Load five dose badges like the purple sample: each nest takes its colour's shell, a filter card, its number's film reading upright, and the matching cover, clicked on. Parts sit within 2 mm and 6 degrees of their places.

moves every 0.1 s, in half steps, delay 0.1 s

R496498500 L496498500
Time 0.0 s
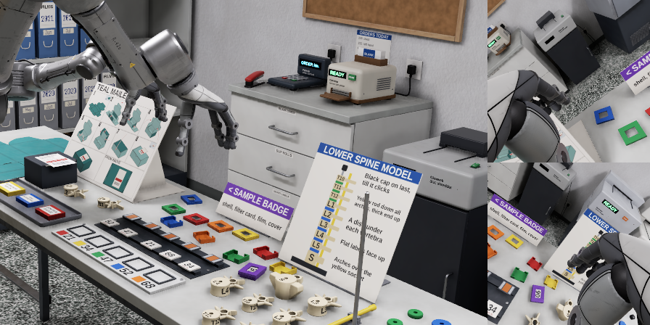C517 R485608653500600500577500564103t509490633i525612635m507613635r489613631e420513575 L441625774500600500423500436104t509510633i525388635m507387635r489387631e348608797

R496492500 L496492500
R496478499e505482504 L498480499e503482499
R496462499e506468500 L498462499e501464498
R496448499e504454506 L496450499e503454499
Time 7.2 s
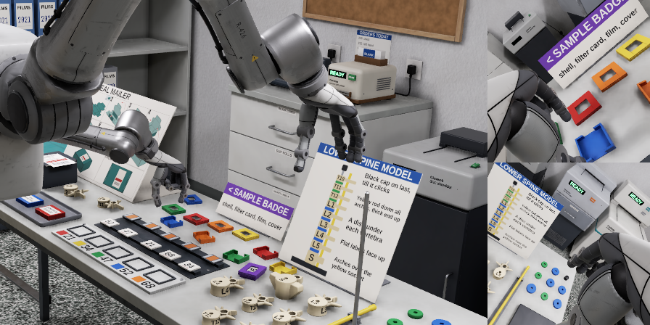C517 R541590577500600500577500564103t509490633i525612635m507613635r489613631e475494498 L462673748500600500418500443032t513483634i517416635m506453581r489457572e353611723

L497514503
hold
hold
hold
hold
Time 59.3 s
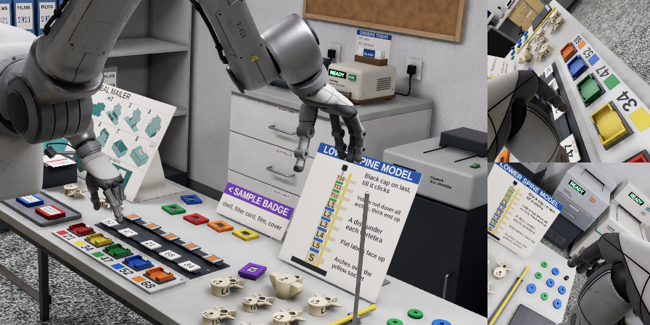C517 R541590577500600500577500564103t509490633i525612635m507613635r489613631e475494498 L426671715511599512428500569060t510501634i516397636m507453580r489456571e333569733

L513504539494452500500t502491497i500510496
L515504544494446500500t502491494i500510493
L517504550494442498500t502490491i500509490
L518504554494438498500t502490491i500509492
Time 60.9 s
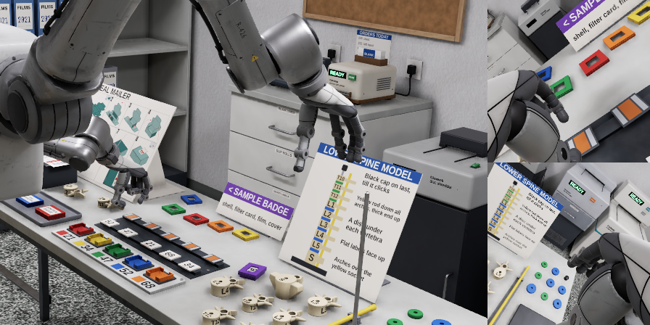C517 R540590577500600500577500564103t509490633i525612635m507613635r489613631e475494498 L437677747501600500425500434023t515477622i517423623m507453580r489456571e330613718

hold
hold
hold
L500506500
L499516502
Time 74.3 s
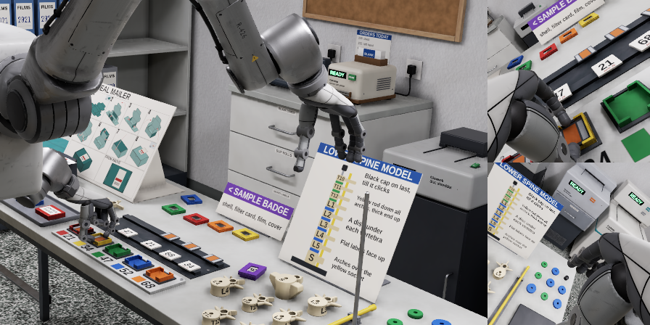C517 R541590577500600500577500564103t509490633i525612635m507613635r489613631e476494498 L422686706510599496426505433014t516471623i518429624m507451568r489453560e310625699

L498498499t500500501i500501500
L498496499t500501500i500499500
L498496499
L498496499t500502500i500498500
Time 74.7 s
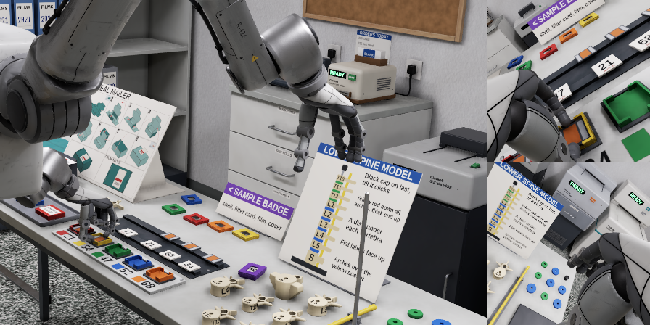C517 R540590577500600500577500564103t509490633i525612635m507613635r489613631e476494498 L422685706510599496426505433014t516471623i518429624m507451568r489453560e310625699

L498494499t499504500i499495500m500501505r500502505
L498486499t499504500i499494500m500501506r500503507
L500470500502500501500m500500506r500503507e504486517
L520458503501500503500i500498499m500500506r500501506e527490530
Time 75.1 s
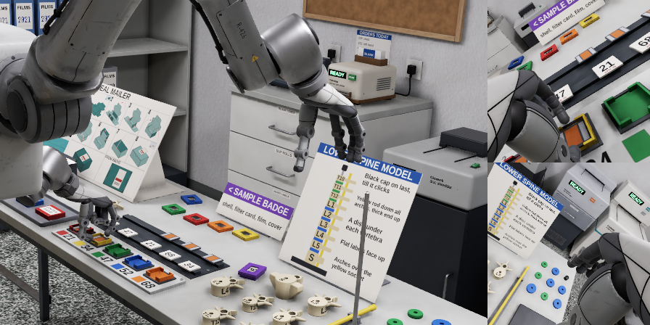C517 R540590577500600500577500564103t509490633i525612635m507613635r489613631e476494498 L422684706510599496426505433020t515475623i517424624m507452572r489455564e310624699

L555456513500500504500i500500499m500500506r500500504e562502539
L585464518502500505500m500501505r500500503e594514541
L600480524504500506500
L606490524502500507500
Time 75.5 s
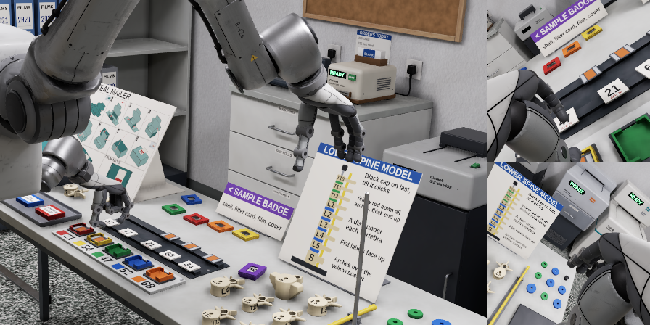C517 R540590577500600500577500564103t509490633i525612635m507613635r489613631e476494499 L432676708507600497426504433022t515476623i517423623m507453579r489456571e322624706

L607496522502500507500
L599498521502500505500
L587500519502500505500e597504510
L563506514503500503500e572500507
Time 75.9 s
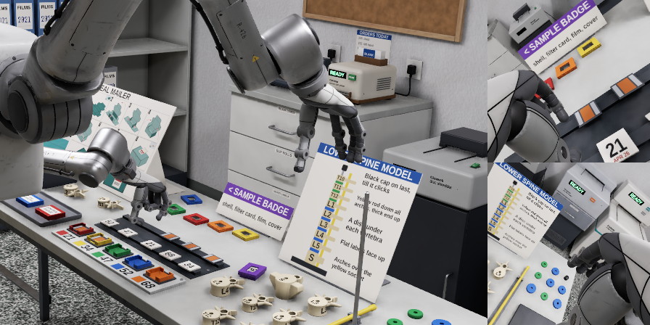C517 R541590577500600500577500564103t509490633i525612635m507613635r489613631e475494498 L452676713502600498426501433022t515476623i517423623m507453580r489457571e347628710

L537512510
L515512506502500501500
L502506501
hold
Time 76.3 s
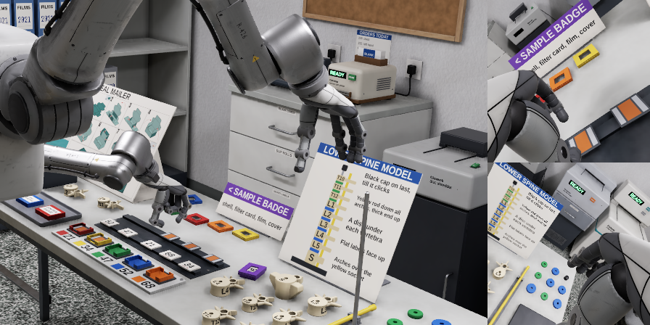C517 R541590577500600500577500564103t509490633i525612635m507613635r489613631e475494498 L465678716499600500426499433022t515476623i517423623m507453580r489457571e357629711

hold
hold
hold
hold
L497498501
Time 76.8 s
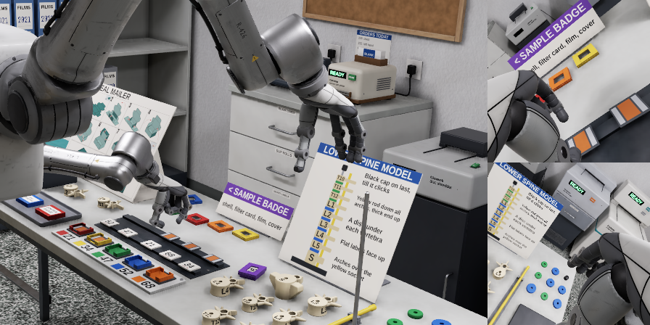C517 R541590577500600500577500564103t509490633i525612635m507613635r489613631e475494499 L465678716499600500426500433022t515476623i517423623m507453580r489457571e358629710

hold
L497498501
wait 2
L498508499
L498518499
L496528499499500497500
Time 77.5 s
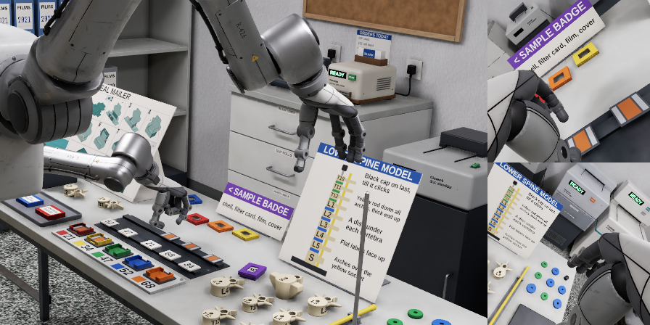C517 R541590577500600500577500564103t509490633i525612635m507613635r489613631e475494499 L465679716499600500426500433022t515476623i517423623m507453580r489457571e357629710

L498530499
L498526499
L498518499
hold
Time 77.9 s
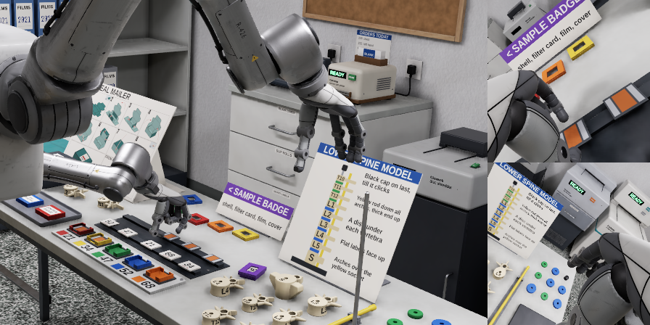C517 R541590577500600500577500564103t509490633i525612635m507613635r489613631e475494499 L465685716500600500426500433022t515476623i517423623m507453580r489457571e357631708

L498502499
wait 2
Lt500498499i500501500
Lt501494499i501505500
Lt501495500
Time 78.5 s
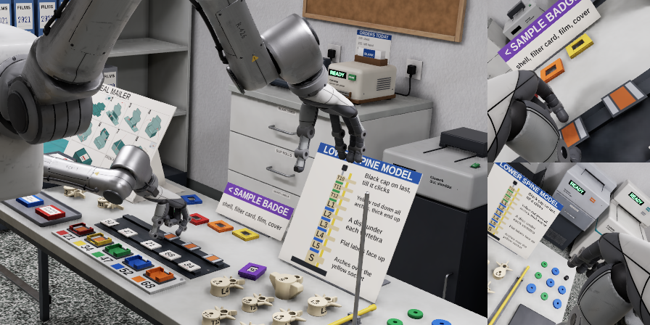C517 R541590577500600500577500564103t509490633i525612635m507613635r489613631e475494499 L465686716500600500426500433021t515475622i517423623m507453580r489457571e357632707

Lt501496500i501505500
Lt500496500i500504500
Lt500499500i500501500
Lt500496499i500503499m500500498r500500499
Li500504498m500500497r500500497
L497496501t501494499i501505499m500500496
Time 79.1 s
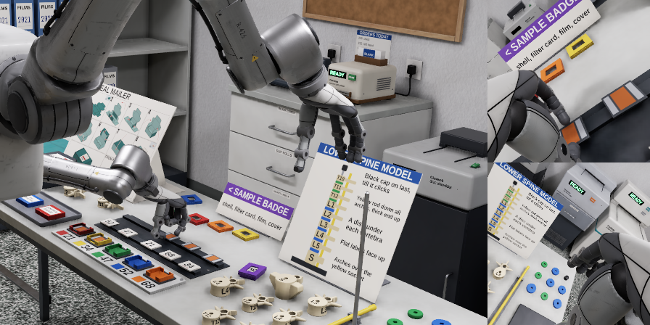C517 R541590577500600500577500564103t509490633i525612635m507613635r489613631e475494499 L465686716500600500426500433014t516471622i518428624m507453580r489457571e357632707

L497486501m500500496r500500497
L494474498t500494499i501505499m500500497r500500497
L482460485499500502500t500493498i501507497m500500497r500500497
L467456470499500504500t500493498i501509497m500500497r500499497e480486512
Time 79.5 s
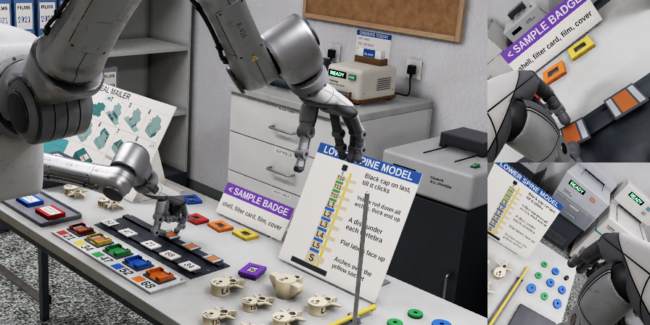C517 R541590577500600500577500564103t509490633i525612635m507613635r489613631e475494499 L464684716500600500426500433013t516469622i518428624m507453575r489457567e356631708

L444466450499500504500t500492498m500500497r500499497e464492505
L425480434496500505500t500491498m500500497r500499497
L415492426496500505500
L417498427496500505500t501491497m500499498r500499498
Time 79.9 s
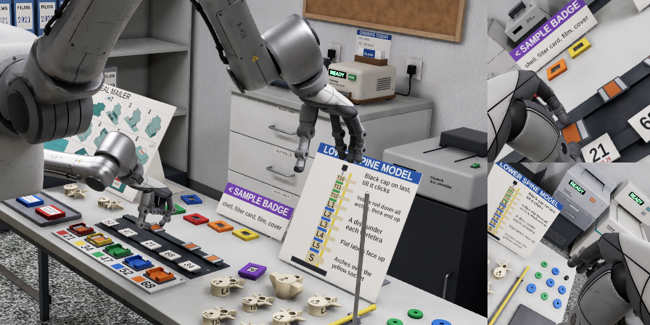C517 R541590577500600500577500564103t509490633i525612635m507613635r489613631e475494498 L454676706498600498426498433013t516470623i518428624m507453571r489456563e348630709

L425506434496500505500e450508481
L437510446
L459514463499500504500t500491497m500499498r500499499
L476518478
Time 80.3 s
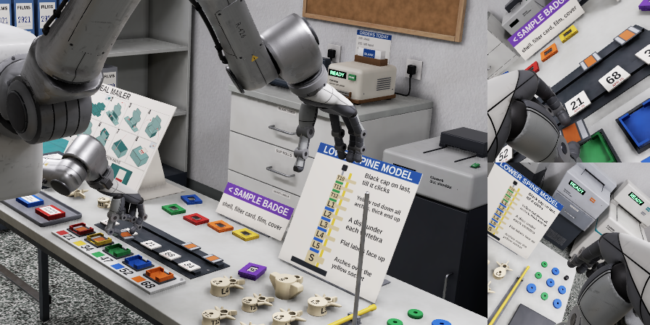C517 R540590577500600500577500564103t509490633i525612635m507613635r489613631e475494499 L438677693496600497426495433013t516469623i518428624m507452569r489455561e336632704

L488512491t500492497
L494504498497500501500t500492498
Lt500492498
Lt500491498
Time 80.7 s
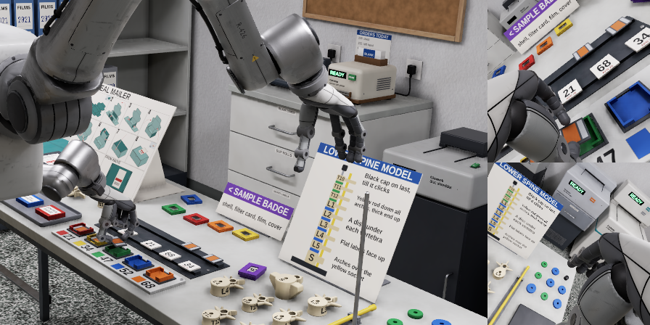C517 R541590577500600500577500564103t509490633i525612635m507613635r489613631e476494499 L435680690495600496426493433014t516470622i518428624m507451567r489454560e334633702

L498500499t500491497
L498506499498500495500t500491497
L497512501495500490500t500491497i501510496
L497514501t500491498
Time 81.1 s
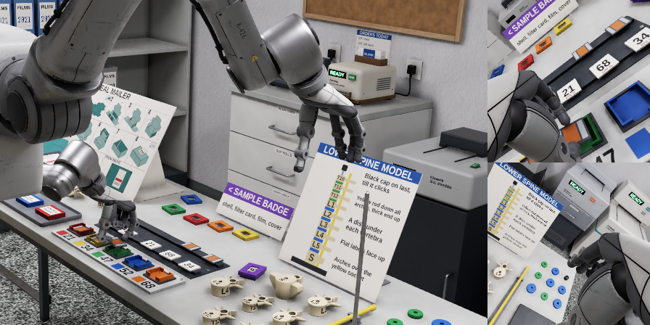C517 R541590577500600500577500564103t509490633i525612635m507613635r489613631e475494499 L435680690496600495426493433014t516470623i518428624m507451567r489454560e333633702

L497514501500498496500t500491498
L498510499498498495500t500491497
L501504498492500493500t500491497
L500502500491500490500t500491497
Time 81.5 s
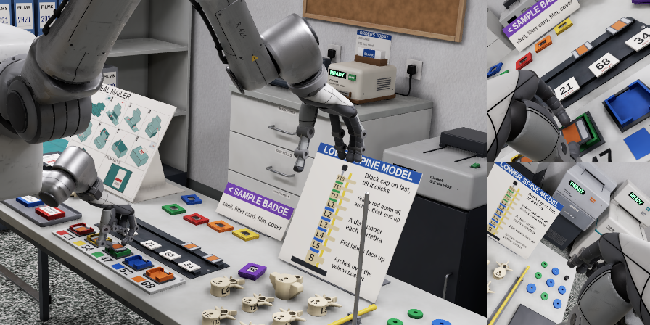C517 R540590577500600500577500564103t509490633i525612635m507613635r489613631e475494499 L435683690500600493426496433014t516470623i518428624m507451567r489454560e330634700

L497502501491500490500t500491497i502509496
L497502503498500489500t500491497
L499504504506500490500t500491497
L498508499511498489500t500491497e485508483
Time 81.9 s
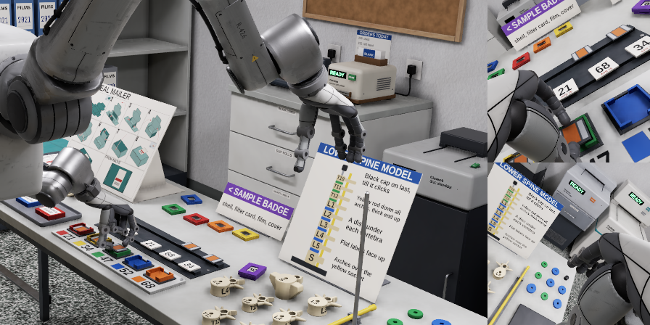C517 R541590577500600500577500564103t509490633i525612635m507613635r489613631e475494499 L436684690507599488426497433014t516470623i518428624m507451567r489454560e326633699

L495510496511500489500t500491497e484510481
L495508496t500491498e487508484
L496502499501500496500t500491498e496502494
Lt500491498
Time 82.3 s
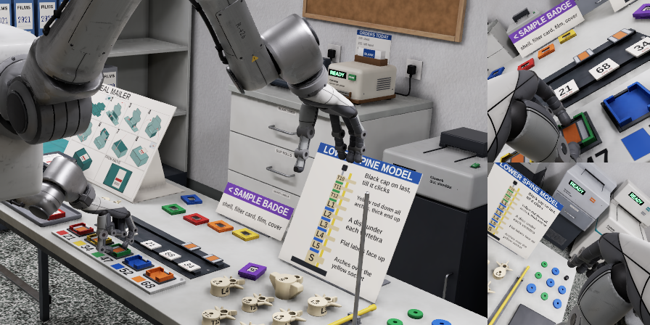C517 R540590577500600500577500564103t509490633i525612635m507613635r489613631e475494499 L436686690514599494426506433014t516470623i518429624m507451567r489454560e323635695

Lt500491497
Lt500493498i500507498
Lt500498499i500502499
L498498499t500501500i500499500
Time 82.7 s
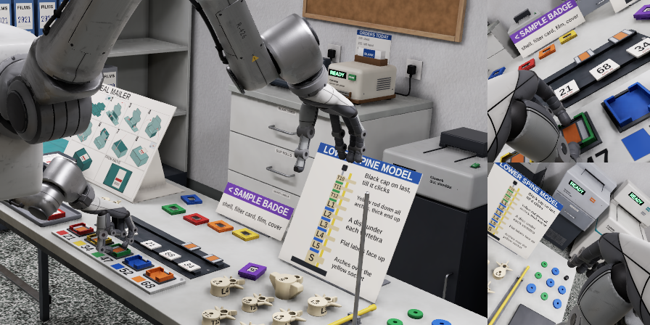C517 R541590577500600500577500564103t509490633i525612635m507613635r489613631e476494499 L436686690514599494426507433014t516470623i518429624m507451567r489454560e323635695

hold
L498496499t500502500i500499500
L498494499t500503500i500497500m500501504r500501503
L500492500t499505500i499495500m500502507r500502506
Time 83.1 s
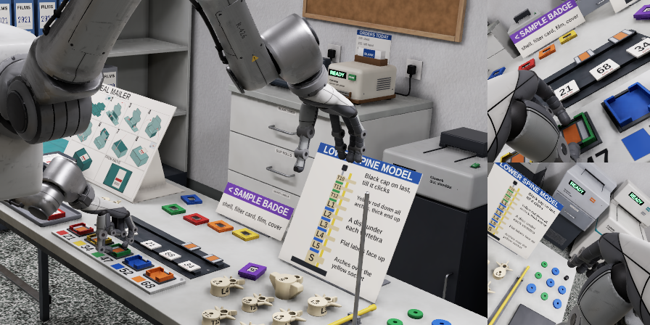C517 R541590577500600500577500564103t509490633i525612635m507613635r489613631e476494499 L436685690514599494426507433015t516471623i518428624m507451567r489454560e323635695

L500478500m500502508r500503507
L506464502501500503500m500501507r500501506
L537456510502500505500m500500505r500500505
L571458517503502508500m499499504r500500503
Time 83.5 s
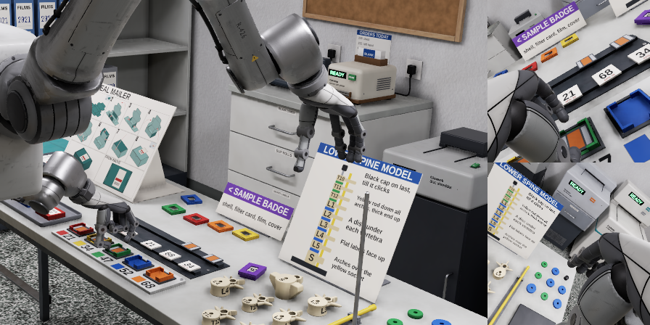C517 R540590577500600500577500564103t509490633i525612635m507613635r489613631e476494499 L436681690514599494426507433021t515476623i517423624m507454576r489457568e324634697

L596470524503502508500e614502538
L605484528503502508500m500500501e623498531
L607494529505502510500e623496520
L605498528505502510500e620492512
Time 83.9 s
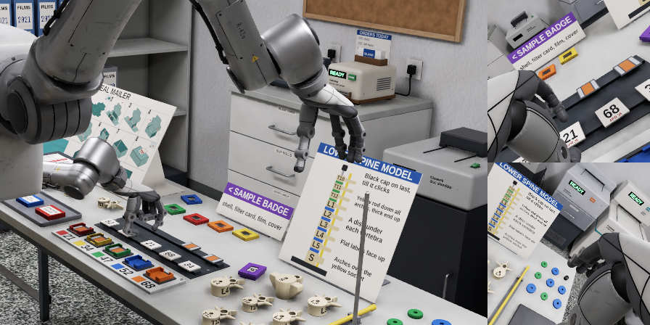C517 R541590577500600500577500564103t509490633i525612635m507613635r489613631e475494499 L455675695508600496425504434022t515476623i517423624m506453580r489457571e346635704

L594500523503502508500e605490506
L576502519504502506500e585490503
L550508515
L525514508502500501500
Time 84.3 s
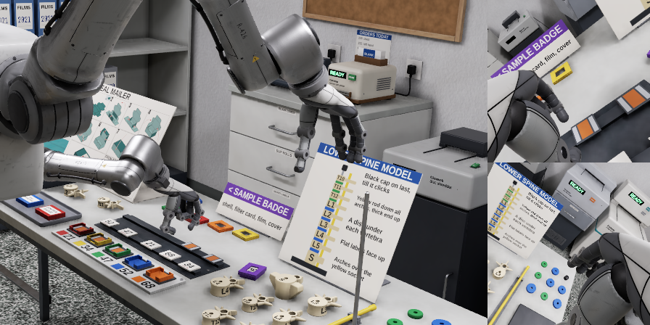C517 R541590577500600500577500564103t509490633i525612635m507613635r489613631e475494498 L475676700500600499424500435022t515476623i517423624m507453580r489457571e369633705

L507510503
hold
hold
hold
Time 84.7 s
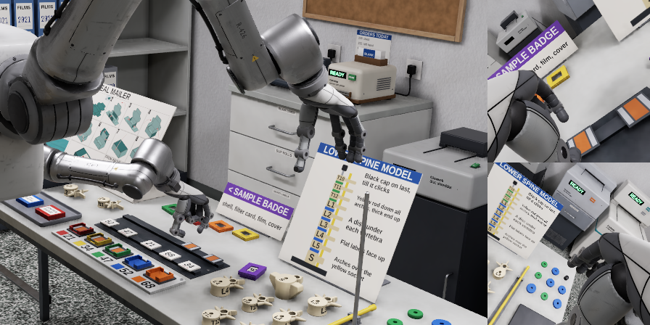C517 R541590577500600500577500564103t509490633i525612635m507613635r489613631e475494498 L479678701500600500424500435022t515476623i517423624m507453580r489457571e372633704

L497508501
L497518501
L497528501502500501500
L497532501
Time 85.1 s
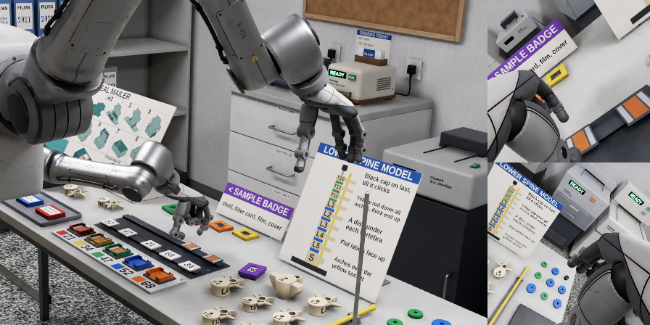C517 R541590577500600500577500564103t509490633i525612635m507613635r489613631e475494499 L479680702500600500424500435022t515476623i517423624m507453580r489457571e372633704

L496528499
L496518499
L498508499
L497502501
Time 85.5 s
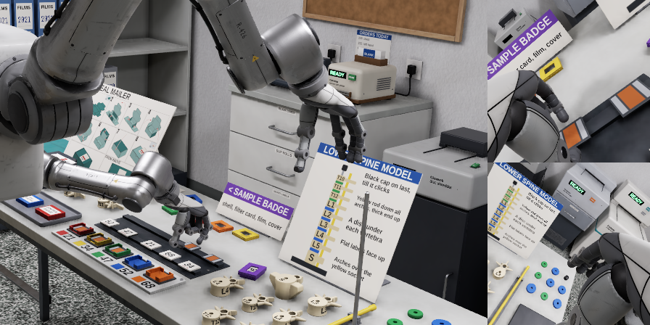C517 R541590577500600500577500564103t509490633i525612635m507613635r489613631e475494499 L479686702499600501424500435022t515476623i517423624m507453580r489457571e372635702

hold
hold
Lt500498500i500502500
Lt501495500i501505500
Lt501494500i501505500
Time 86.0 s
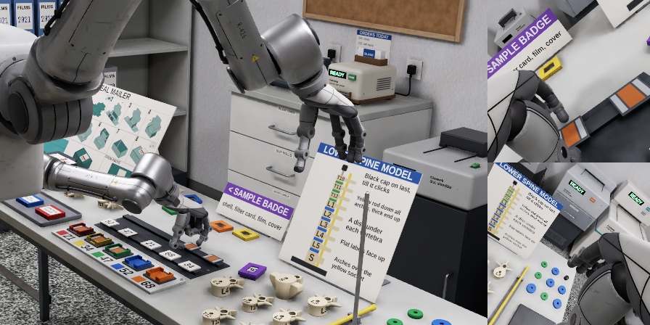C517 R541590577500600500577500564103t509490633i525612635m507613635r489613631e475494499 L479686702500600500424500435021t515476623i517423624m507453580r489457571e372636702

Lt501495500i501505500
Lt500498500
Lt500497499i500503499
L498496499t500495498i500505497m500500497r500500498
L498488499i500505498r500500497
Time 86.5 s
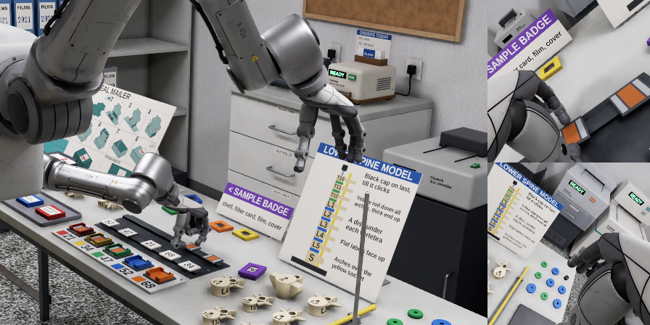C517 R541590577500600500577500564103t509490633i525612635m507613635r489613631e475494499 L479686702500600501424500435014t516471622i518428624m507453580r489457571e372635702

L496478499t501494499i501505499m500500496r500500497
L490466492t500493499i501506499m500500497r500500497
L479458483497500501500i501507498m500500497r500500497e493490512
L460464465497498503500t500492498i501509497m500500497r500500497e480496507
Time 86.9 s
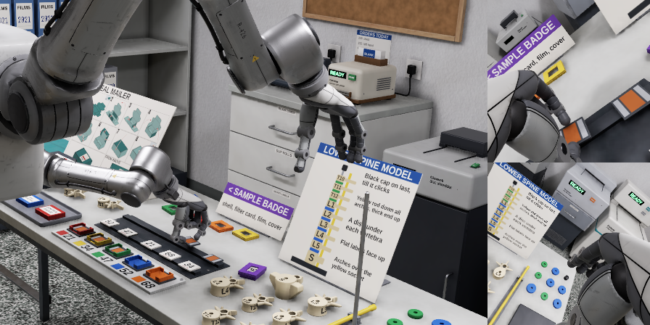C517 R541590577500600500577500564103t509490633i525612635m507613635r489613631e475494499 L478681701500600500424500435013t516470623i518428624m507453575r489456567e371635703

L442474450t501491497m500500497r500499497e469508497
L432486437497498503500e460518487
L429494434497498503500t501491497i502509496m500500497r500499497e458520482
L428500436497498503500e459520480
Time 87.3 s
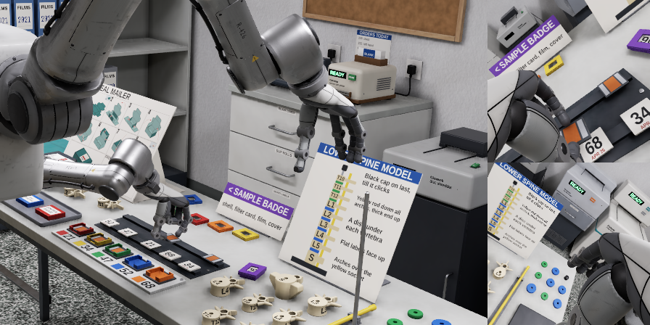C517 R541590577500600500577500564103t509490633i525612635m507613635r489613631e475494499 L465676689498600498425497434013t516470622i518429624m507453572r489456563e364636702

L430504437497498503500e459520478
L439506446499498504500t500491498m500499498r500499499
L452510458499498504500
L468514473
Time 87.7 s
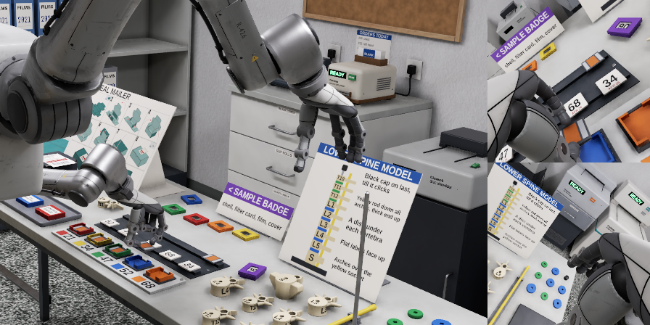C517 R541590577500600500577500564103t509490633i525612635m507613635r489613631e475494499 L452677677497600497426496433013t516470623i518429624m507452569r489455561e355640698

L482516485t501491497m500499499r500499499
L494510493
L498504499499500502500
hold
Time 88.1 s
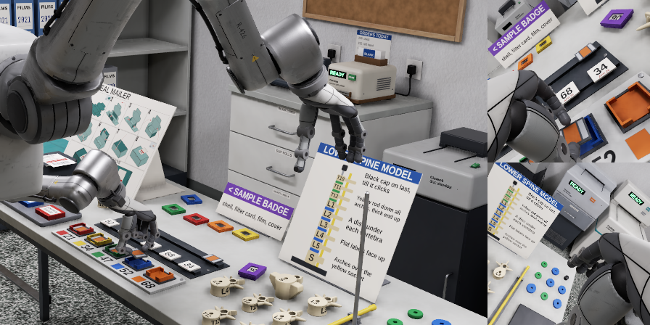C517 R541590577500600500577500564103t509490633i525612635m507613635r489613631e475494499 L449680674496600497426495433014t516470623i518429624m507451568r489454560e352642695

hold
L497504501500498500500
L497510501502496501500
L497514501
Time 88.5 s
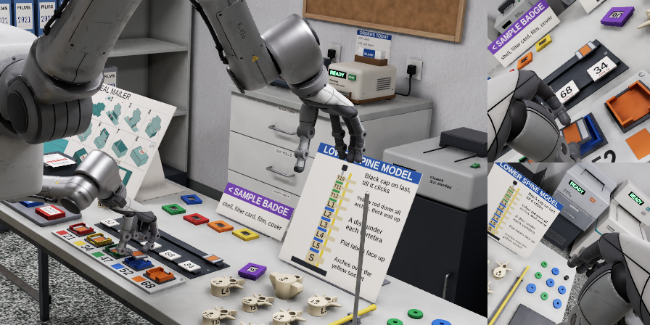C517 R541590577500600500577500564103t509490633i525612635m507613635r489613631e475494499 L449681675495600496427494432014t516470623i518429624m507451568r489453560e352643695

L498512499501498498500
L499508497495500496500
L499504497492500493500
L499502502491498490500
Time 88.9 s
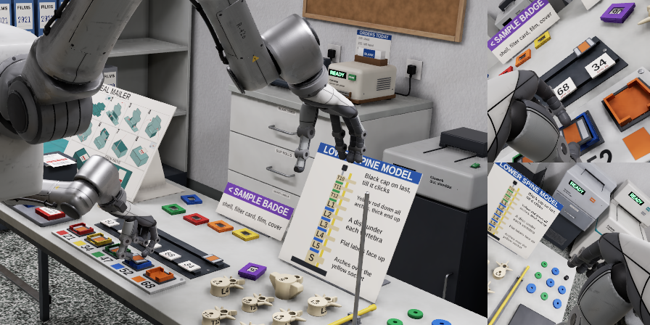C517 R541590577500600500577500564103t509490633i525612635m507613635r489613631e475494499 L449683674496600495427494432014t516470623i518429624m507451568r489453560e352643693

L499500504491498490500
L497502503497500490500e481496504
L497504503507500488500
L497508501511500487500
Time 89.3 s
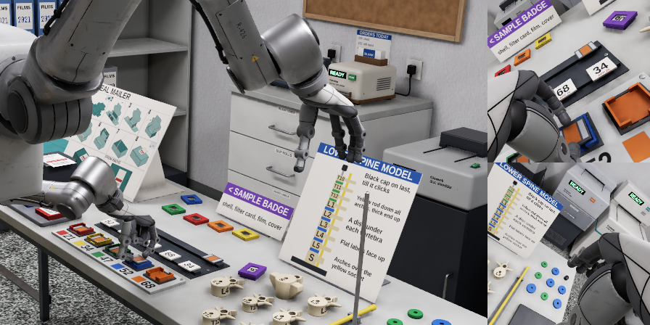C517 R541590577500600500577500564103t509490633i525612635m507613635r489613631e475494499 L450684675504600492428497431014t516470623i518429624m507451568r489453560e347643693

L494512498511500489500
L494508498
hold
hold
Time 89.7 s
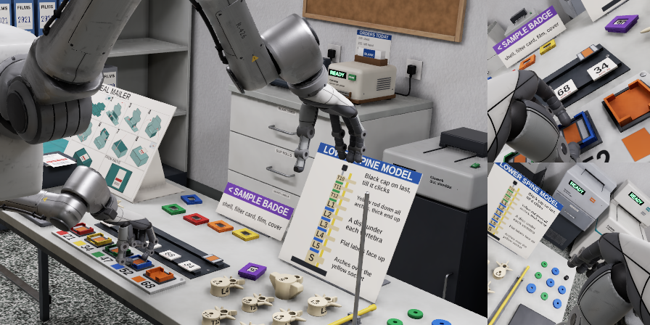C517 R541590577500600500577500564103t509490633i525612635m507613635r489613631e475494499 L449686675510600497428505431014t516470623i518429624m507451568r489453560e344644691

L498498499t501493498i501507498
L498496499t500498499i500502499
Lt500501500i500499500
L498496499
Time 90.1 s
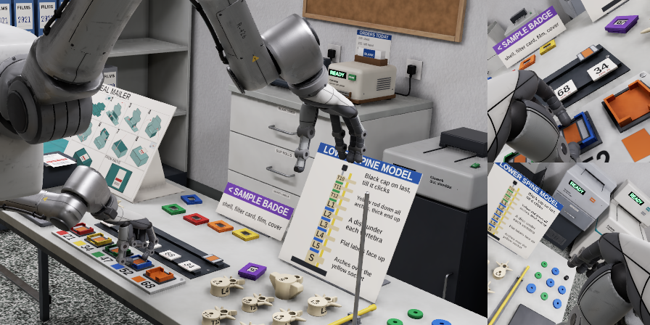C517 R541590577500600500577500564103t509490633i525612635m507613635r489613631e475494499 L450685675510599497428505431014t516470622i518429624m507451568r489453560e344644691

L498496499t500502500i500499500
L498492499t499503500i499497500m500501504r500502504
L499478502t499505500i499495500m500501506r500503507
L506464502m500500506r500502508
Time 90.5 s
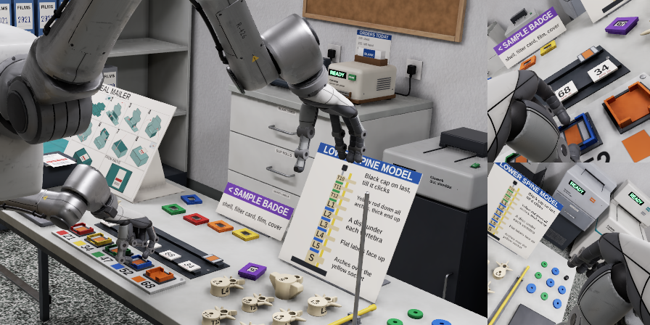C517 R541590577500600500577500564103t509490633i525612635m507613635r489613631e475494499 L450684675510600497428505431017t516473622i518426624m507452570r489455562e344644691

L535456509501502503500m500500507r500501506e552492520
L569458516502502505500m500500506r500500504e588488523
L594472523502502507500m500501505e607488518
L604486525502502507500e610486510
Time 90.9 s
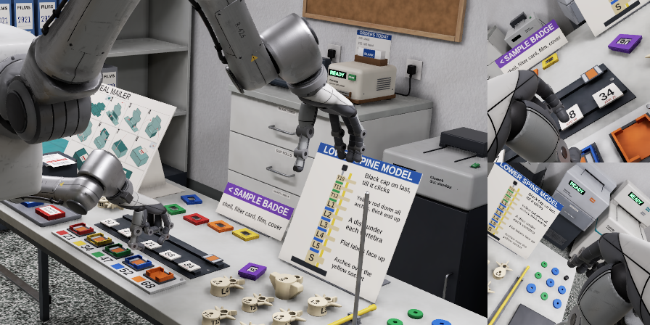C517 R540590577500600500577500564103t509490633i525612635m507613635r489613631e475494499 L460676677507600498427504432022t515476622i517423624m507452578r489456570e354643694

L608494525502500505500r500500501e609482506
L605496523502500505500
L592500523500502504500
L576504519501502503500
